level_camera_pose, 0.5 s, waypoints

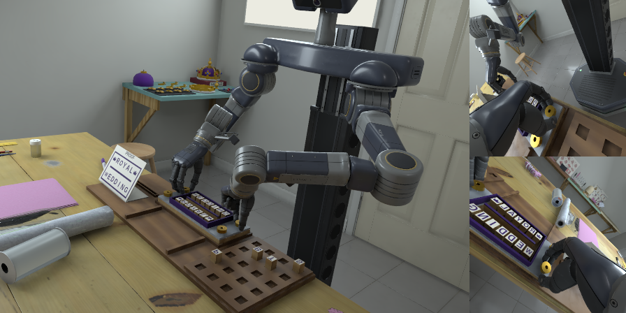R -96 480 1098, -5 100 -4, -69 -6 -72, 28, tips 15 25 124, 24 68 126, 6 69 125, -9 40 66, -21 40 59. L 64 479 914, 0 100 6, 10 6 -99, 23, tips 16 -28 123, 24 -67 125, 6 -66 124, -9 -41 58, -22 -40 53. Base. Camera 530, 3 32 95, 99 -10 0
R476620525495600496431494428028t500500500i500500500m500500500r500500500l500500500 L516620478500600506510506401023t500500500i500500500m500500500r500500500l500500500 B500500500

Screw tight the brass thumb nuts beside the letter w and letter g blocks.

R476620525501600494517494402028l500500499 L517620479495600503586506449023t500499500
